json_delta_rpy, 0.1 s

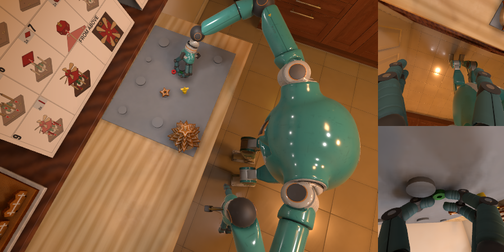R 564 -346 15, 33 47 -82, -65 74 16, 15, tips 0 -20 129, 12 14 131, -12 11 129. L 325 296 229, 1 1 -100, 0 -100 -1, 126, tips 0 75 145, 12 -74 147, -12 -74 147. Base. Camera 468 273 1058, 1 -31 -95, -100 -10 2

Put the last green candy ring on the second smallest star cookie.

{"right": {"position": {"x": -1.3, "y": 3.4, "z": 8.5}, "grip": 0.00}}
